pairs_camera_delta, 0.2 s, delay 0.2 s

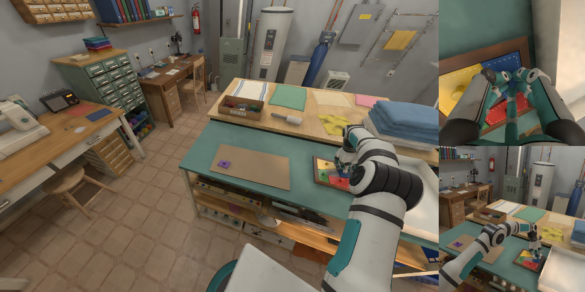R 694 125 808, 33 74 58, 1 61 -79, 11, tips 0 -14 146, 14 -5 147, 9 11 146, -7 10 147, -12 -4 146. Base. Camera 702, 0 -70 -71

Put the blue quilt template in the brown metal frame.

position x=+2 y=+2 z=+2 grip=-11 thumb thumb_x=+0 thumb_y=+9 thumb_z=-5 index index_x=-14 index_y=+4 index_z=-8 middle middle_x=-7 middle_y=-10 middle_z=-7 ring ring_x=+9 ring_y=-9 ring_z=-7 little little_x=+12 little_y=+3 little_z=-6 | base forward=+0 left=+0 turn_left=+0.0
